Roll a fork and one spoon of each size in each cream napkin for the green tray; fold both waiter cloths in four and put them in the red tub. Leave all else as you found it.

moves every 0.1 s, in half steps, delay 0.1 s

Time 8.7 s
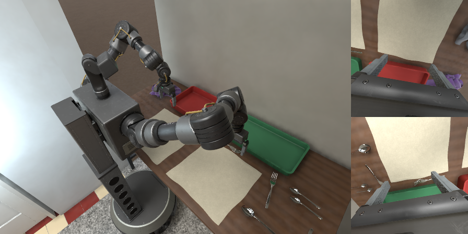C543 R551682386500600500432500573110e518593337 L473678475500600500432500573110e426583512

hold
R500496500 L500496500
R500486500e500486500 L500486500e500486500
R500470500e500470500 L500470500e500470500
R498454500e500456500 L498456500e500456500
R498444500e498448500 L498446500e496448500
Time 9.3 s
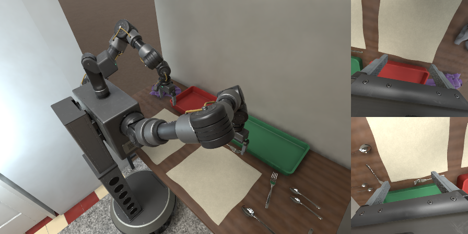C543 R552680386500600500432500573110e518590337 L473675475500600500432500573110e426581512

R498440500e496446500 L498440500e496446498
R500444500e498448500 L500442500e496448500
R500450500e500452500 L500450500e500452500
R500454500e500452500 L500454500e500452500
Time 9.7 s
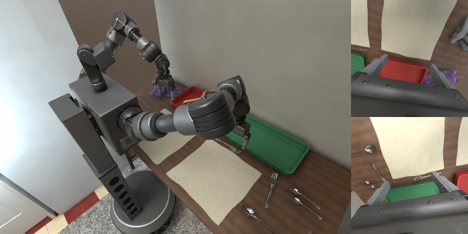C543 R551669386500600500432500573110e517581337 L473665475500600500432500573110e426571512

R500454500e500452500 L500454500e500452500
R500454500e500452500 L500454500e500454500
R500450500e500452500 L498452502e500454500
R498452500e500452500 L498452502e500454500
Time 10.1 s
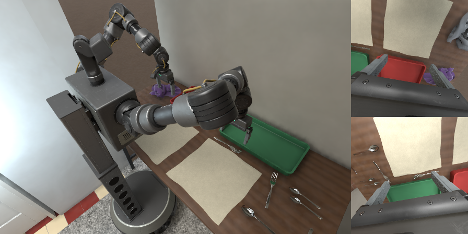C543 R552661386500600500432500573110e517572337 L473656475500600500432500573110e426562512

R498454500e502454500 L500454500e500452500
R500454500e502454500 L500454500e502452500
R500456500e504454500 L500458500e504454502
R500466500e506460500 L500468500e506462504
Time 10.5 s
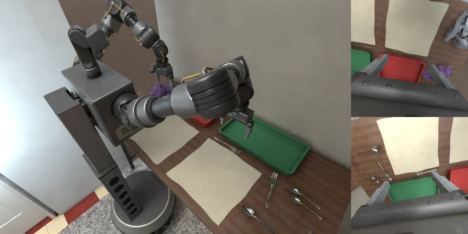C543 R551652386500600500432500573110e517563337 L473647475500600500432500573110e426553512

L498482500
L500494500
hold
hold
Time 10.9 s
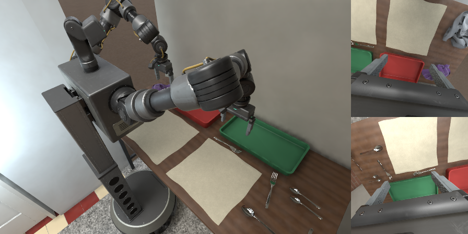C543 R551648386500600500432500573110e518558337 L473643475500600500432500573110e427548512

hold
L498498500
B500500501
B499500506
B498500514
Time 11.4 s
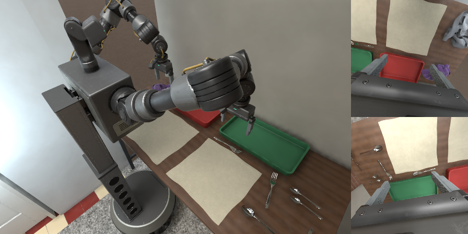C543 R551648386500600500432500573110e518558337 L473643475500600500432500573110e426548512

B496500523
R498498504 B495500531
B494500539
L496500502 B493500547
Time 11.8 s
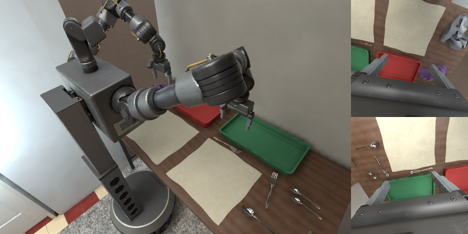C543 R552648394500600500428500569110e521558343 L469643478500600500428500569110e420548513

B491500554
R500498502 B490499560
L498498500 B489499567
B489499572
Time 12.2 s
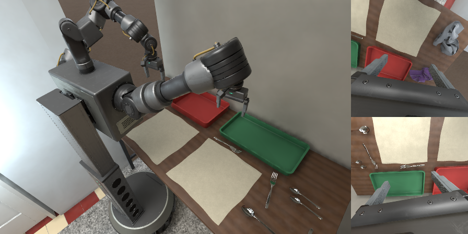C543 R552648415500600500418500558110e529558360 L457643486500600500418500557110e403548513

R496498502 B488499576
B487499581
B487499584
B487499585
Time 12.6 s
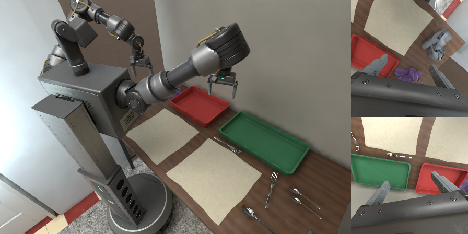C543 R545648446500600500408500538110e535558387 L437643494500600500408500538110e379548509

B486499587
R500500500 L498500500 B486499588
B486499587
B486499586
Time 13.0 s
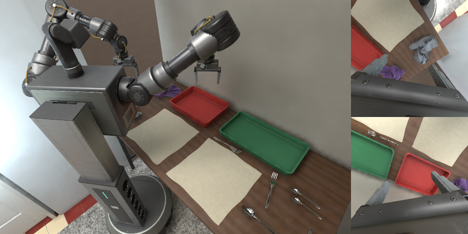C543 R530647478500600500401500515110e534558418 L413643498500600500401500515110e354548498

B486499586
B487499583
B488499578
B488499574
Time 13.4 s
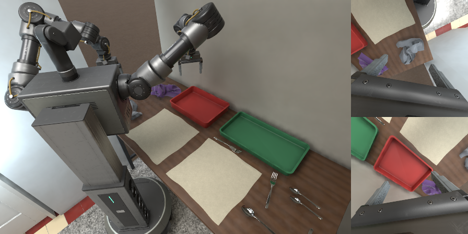C543 R508647504500600500400500490110e526558448 L389643495500600500400500490110e332548481

B489499571
B490499565
B491499557
R502500498 L502500500 B492499550
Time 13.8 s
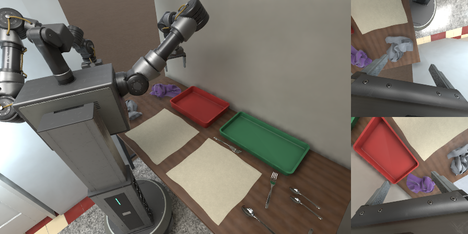C543 R485647522500600500405500470110e514558470 L370643489500600500405500470110e317548464

B493499543
B494499536
R502500500 B495500528
B497500520
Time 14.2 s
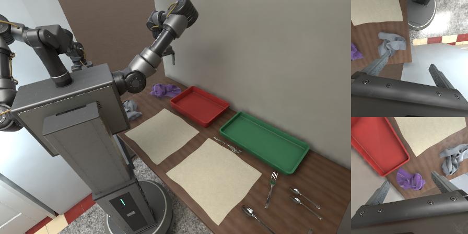C543 R469647530500600500409500458110e505558483 L360643483500600500409500458110e310548451

B498500511
R502500500 L502500502 B498500505
B493500501
R504500498 B485500500
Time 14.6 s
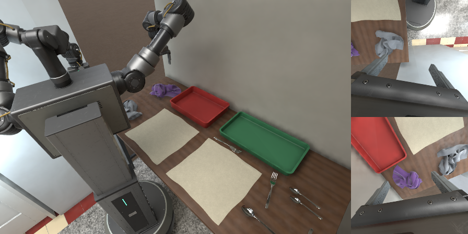C543 R464647532500600500411500455110e502558486 L357643481500600500411500455110e308548447

B474500499
B465500498
B457500498
B450500499
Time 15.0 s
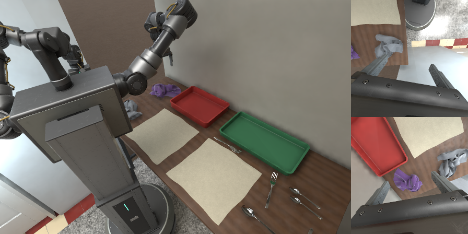C543 R468648524500600500411500455110e506558478 L361643474500600499411500454110e313548438

B442500500
B436500500
B433500500
B428500500
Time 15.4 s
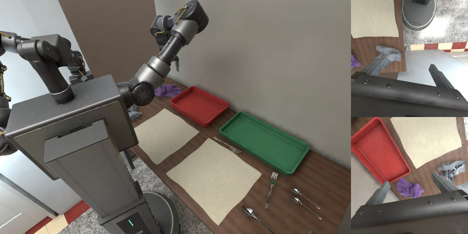C543 R477648507500600500411500455110e516558458 L370643456500600500411500455110e323548418

L500498496 B426500500
B425500500
B425500500
B427500501
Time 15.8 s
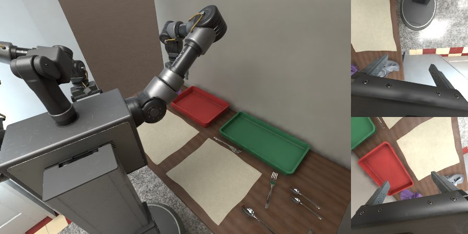C543 R492647477500600500411500455110e530558431 L385643426500600500411500455110e336548392

B430500501
B433500501
B438500500
B444500500
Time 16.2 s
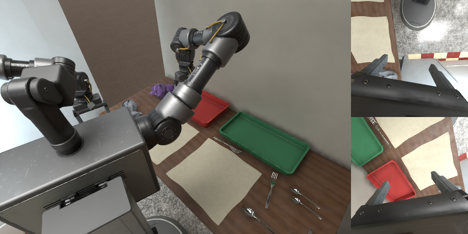C543 R505647451500600500411500454110e543558405 L398643400500600500411500454110e349548366

B450500500
B459500500
B468500500
B476500500
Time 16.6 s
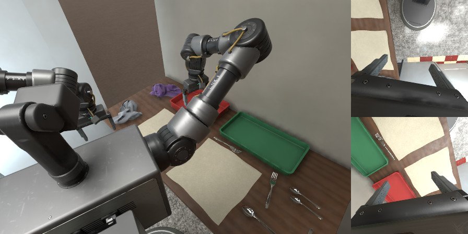C543 R515647432500600500411500454110e552558387 L408643381500600500411500454110e359548347

B486500501
B494500500
B500500496
B502500488
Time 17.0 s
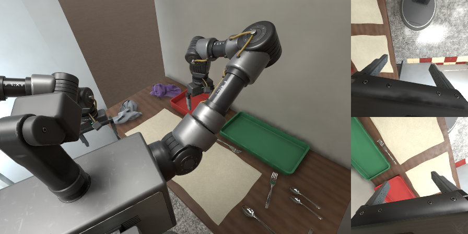C543 R518647426500600500411500454110e556558381 L411643375500600500411500454110e362548341

B503500479
B503500470
L506498498 B504500462
R504500498 B505500454
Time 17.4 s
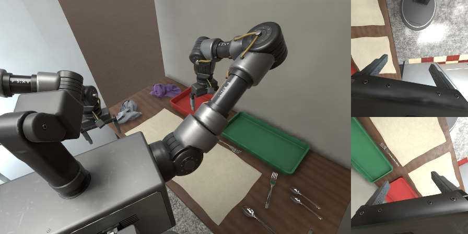C543 R525647424500600500409500459110e560558376 L415643378500600500409500459110e365548346

R502500498 B506500447
B507499442
B508499436
R502500498 B509499429
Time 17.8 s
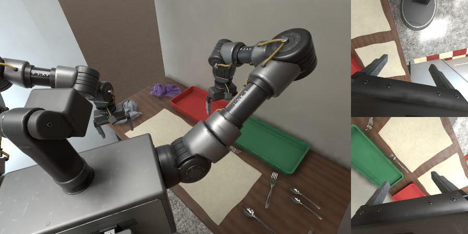C543 R543647412500600500404500473110e571558360 L428643384500600500404500473110e374548359

B509499425
B509499419
L502500500 B509499418
B509499414
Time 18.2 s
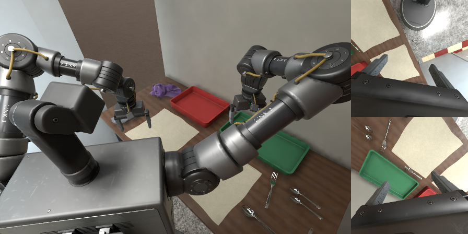C543 R564648395500600500400500491110e583558335 L445643388500600500400500491110e390548376

B510499413
B510499413
B510499411
B509499413
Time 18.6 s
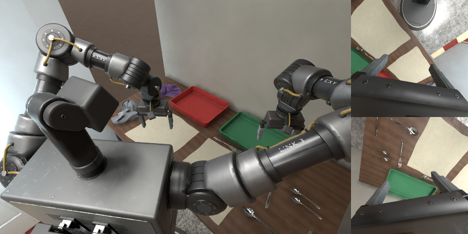C543 R588648362500600500402500519110e589558303 L472643388500600500402500519110e413548391

R500498498 B510499414
B510499416
B509499419
B508499424
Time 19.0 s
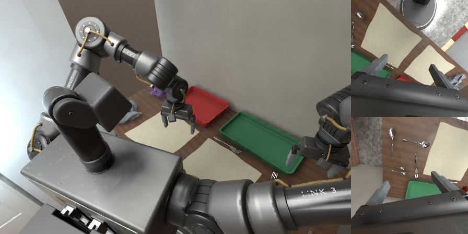C543 R601647328500600500409500542110e588558270 L495643382500600500409500542110e438548399

B508499427
B507499434
R498500502 B507499440
B506499447
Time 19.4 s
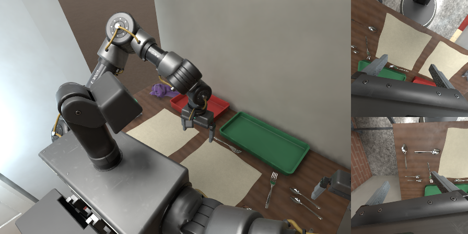C543 R605647298500600500420500560110e580558244 L513643373500600500420500560110e460548401

B505499454
L498500502 B504499461
R498498502 B503499469
B502499477
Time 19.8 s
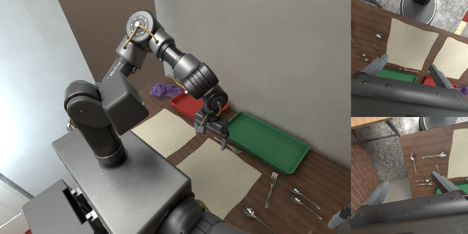C543 R605648278500600500429500570110e573558228 L523643365500600500429500570110e475548400

B501499485
R500498504 L496500502
hold
hold
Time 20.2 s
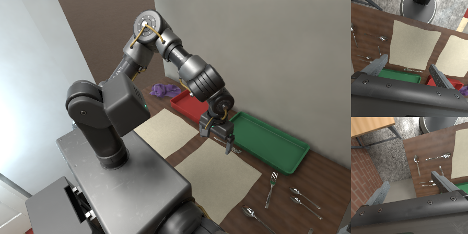C543 R604648272500600500432500574110e570558223 L526643361500600500432500573110e480548399

hold
hold
hold
B500500500
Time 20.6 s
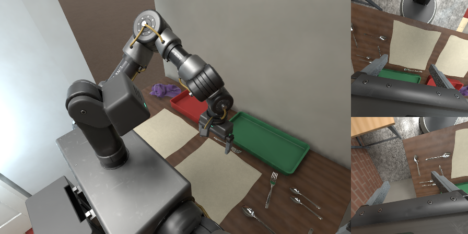C543 R604647272500600500432500574110e570558223 L526643362500600500432500573110e480548399

R500502496
R499506490502502500500
R499514482504502502500
R498522474506502502500
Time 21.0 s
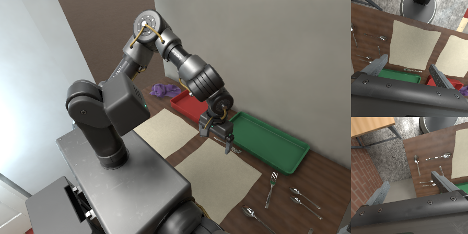C543 R604648271500600500432500574110e570559223 L526643362500600500432500573110e480548399

R497530466506502502500e493532458
R495540462508502503500e490540453
R491548465510502505500
R486560469512500505500
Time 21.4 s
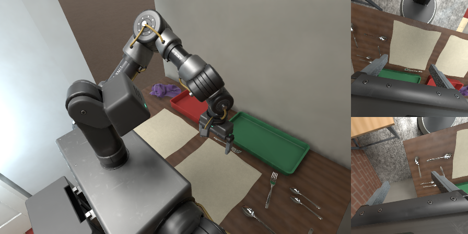C543 R603653266499600505433495575110e568565215 L526643362500600500432500573110e480548399

R480570475513498507500
R473582484515496507500e498588450
R466592499515492509500e505600460
R459598517517486511500e509614465
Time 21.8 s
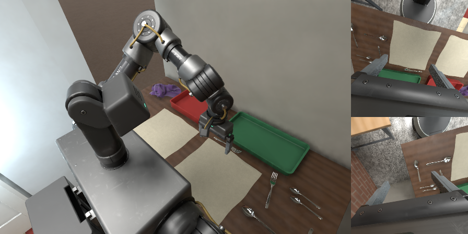C543 R600666261494599513433486573110e567578205 L526643362500600500432500573110e480548399

R455600536517480511500e517614483
R450600556517474511500e526616500
R443598572517468509500e533614518
R440590589517462507500e539614533
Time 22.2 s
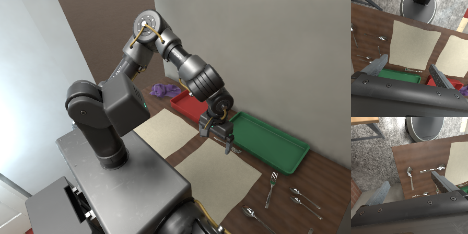C543 R592684266485596523427474563110e570599201 L526643361500600500432500573110e480548399

R437582599516456505500e544606549
R438570605514452501500e549590567
R438558609512448497500e554576584
R442548607510444493500e557558598
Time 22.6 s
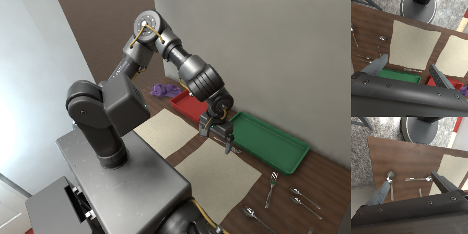C543 R582699281476593527416466542110e578619210 L526643362500600500432500573110e480548399

R445536600507442491500e556542606
R455528592505442488500e552526608
R462520581503442484500e551506613
R473514568502442480500e545490613
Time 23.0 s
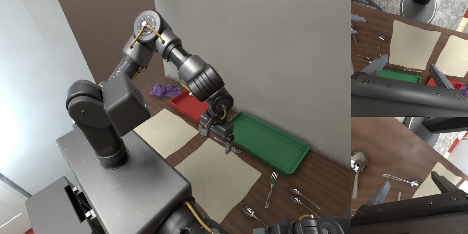C543 R571708303470593522405469502110e589628229 L526643362500600500432500573110e480548399

R484506555500444478500e538476607
R493500543496448476500e532466602
R503498534494452474500e525462598
R512494527494456474500e519458591
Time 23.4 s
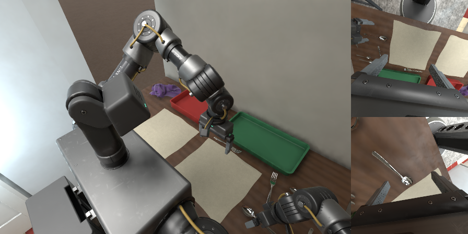C543 R567710314477596512407482467110e596625249 L526643362500600500432500573110e480548399

R518492521494460476500e514454575
R521490514494466478500e509454566
R523490510495470480500e504460558
R521490506495476484500e501466546
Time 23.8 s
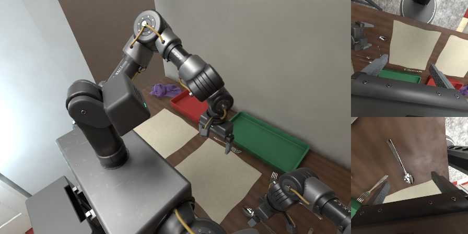C543 R570709318490599504418494444110e599617264 L526643362500600500432500573110e480548399

R518490505495482486500e501468538
R512492503495488490500
R506496502498494494500
hold
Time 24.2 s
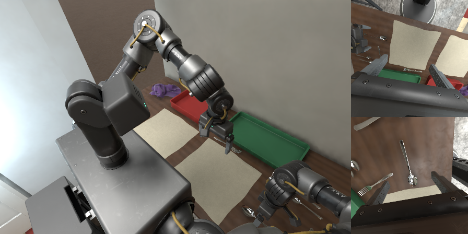C543 R573707319499600500425500434110e599611272 L526643362500600500432500573110e480548399

hold
R500508500500500500482
R500516500500500500464
R500530500500498500500
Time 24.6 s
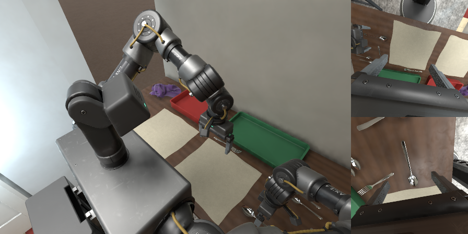C543 R574707319500600500426500433109e599611272 L526643362500600500432500573110e480548399

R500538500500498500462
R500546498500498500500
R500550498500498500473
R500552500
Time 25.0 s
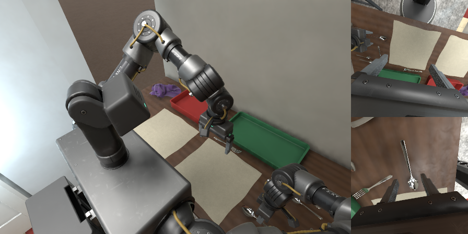C543 R574714319500600500427500432056e599616273 L526643362500600500432500573110e480548399

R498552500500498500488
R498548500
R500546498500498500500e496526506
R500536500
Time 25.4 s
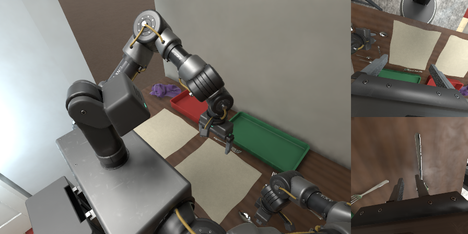C543 R574724319500600500428499431030e598623274 L526643362500600500432500573110e480548399

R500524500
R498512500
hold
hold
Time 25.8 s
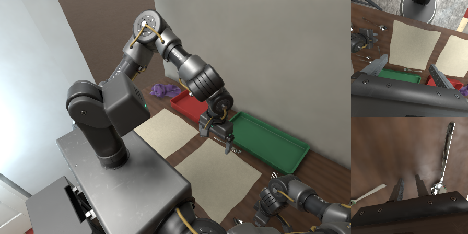C543 R574729319500600500428500431030e598625275 L526643362500600500432500573110e480548399

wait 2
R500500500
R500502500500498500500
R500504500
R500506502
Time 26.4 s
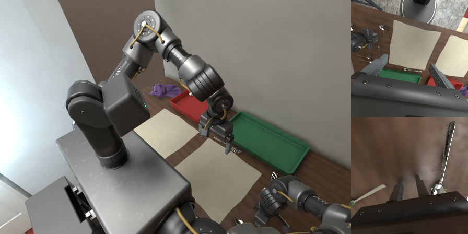C543 R574729319500600500428500430030e598626275 L526643362500600500432500573110e480548399

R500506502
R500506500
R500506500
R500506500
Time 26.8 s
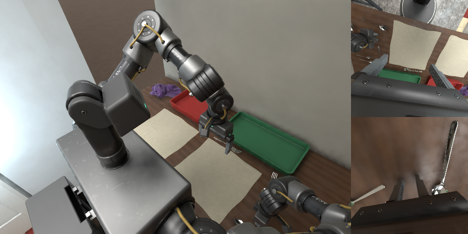C543 R574731319500600500428500430030e598626275 L526643362500600500432500573110e480548399

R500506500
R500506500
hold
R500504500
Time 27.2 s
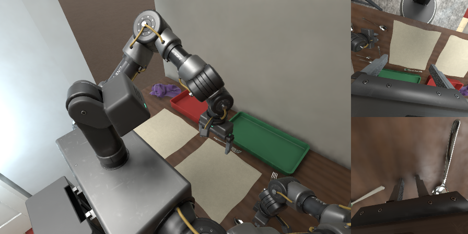C543 R574732319500600500428500430030e598627275 L526643362500600500432500573110e480548399

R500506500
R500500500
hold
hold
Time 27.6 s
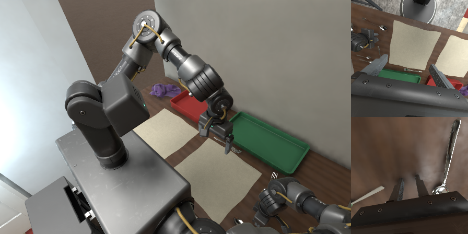C543 R574732319500600500428500430030e598628275 L525643362500600500432500573110e480548399

hold
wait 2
R500494500500500500503
R500484500500500500505
R500470500
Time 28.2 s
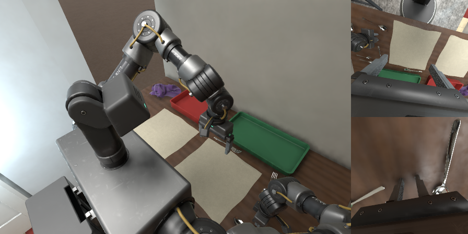C543 R574732319500600500428500430030e598627275 L526643362500600500432500573110e480548399

R498462498
R494458496500502500500
R489462491500504500500
R481472483500508500500
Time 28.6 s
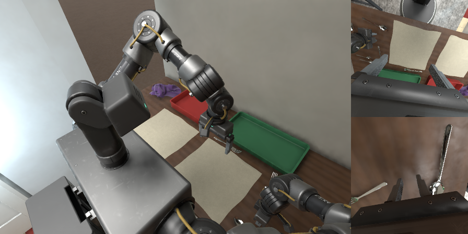C543 R574725319500600500428500430035e598624274 L526643362500600500432500573110e480548399

R474484474500510500500
R468494468500512500500
R463498467500514500500
R461500465500516500500
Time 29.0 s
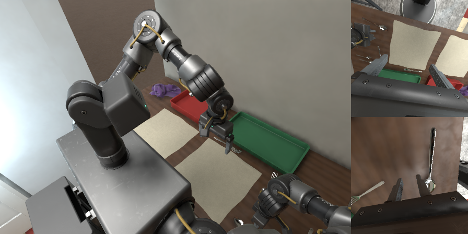C543 R569722315500600500424500435035e599622271 L526643362500600500432500573110e480548399

R461500465500516500500
R463502467500514500500e500504494
R466504470500512500500
R474508478500510500500
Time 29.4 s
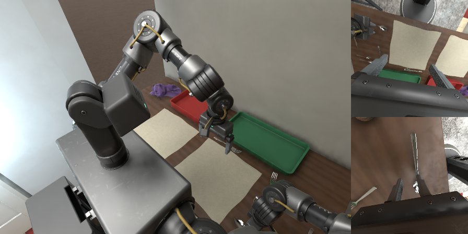C543 R562722308500600500418501443035e598624268 L526643362500600500432500573110e480548399

R481512483
R489514491
R496512496500502500500
hold
